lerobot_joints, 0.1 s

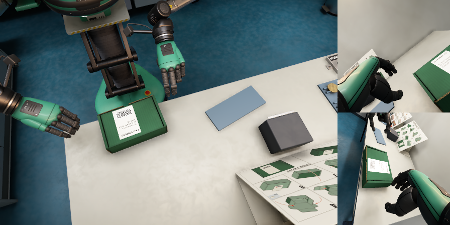R joints 76 54 -58 99 94 -67 -21, 538 -150 1015, 4 6 -100, 50 86 8, 47, tips 15 16 124, 21 78 125, 4 77 125, -13 78 121, -27 80 109. L joints 55 67 -51 134 24 -65 64, 519 184 1014, 44 -3 -90, -89 8 -44, 47, tips 15 -16 125, 23 -77 126, 6 -77 125, -10 -40 66, -22 -39 59. Torso joints 250. Base. Camera 840 93 1565, -39 10 -92, 31 95 -2
{"right_j1.pos": 75.7, "right_j2.pos": 53.6, "right_j3.pos": -57.6, "right_j4.pos": 98.7, "right_j5.pos": 93.5, "right_j6.pos": -67.4, "right_j7.pos": -20.9, "right_grip.pos": 49, "right_thumb_x.pos": 14.6, "right_thumb_y.pos": 15.6, "right_thumb_z.pos": 124.3, "right_index_x.pos": 21.1, "right_index_y.pos": 77.9, "right_index_z.pos": 125.2, "right_middle_x.pos": 3.6, "right_middle_y.pos": 77.3, "right_middle_z.pos": 125.3, "right_ring_x.pos": -12.7, "right_ring_y.pos": 78.3, "right_ring_z.pos": 121.4, "right_little_x.pos": -27.3, "right_little_y.pos": 80.4, "right_little_z.pos": 109.5, "left_j1.pos": 54.9, "left_j2.pos": 67.2, "left_j3.pos": -51.4, "left_j4.pos": 134.1, "left_j5.pos": 23.8, "left_j6.pos": -65.5, "left_j7.pos": 63.6, "left_grip.pos": 49, "left_thumb_x.pos": 15.2, "left_thumb_y.pos": -15.6, "left_thumb_z.pos": 124.7, "left_index_x.pos": 23.2, "left_index_y.pos": -77.3, "left_index_z.pos": 125.8, "left_middle_x.pos": 6.0, "left_middle_y.pos": -77.3, "left_middle_z.pos": 125.4, "left_ring_x.pos": -9.7, "left_ring_y.pos": -40.3, "left_ring_z.pos": 65.9, "left_little_x.pos": -21.7, "left_little_y.pos": -39.3, "left_little_z.pos": 59.0, "t1.pos": 250.3, "forward.pos": 0.0, "left.pos": 0.0, "turn_left.pos": 0.0}

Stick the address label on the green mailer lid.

{"done": true}
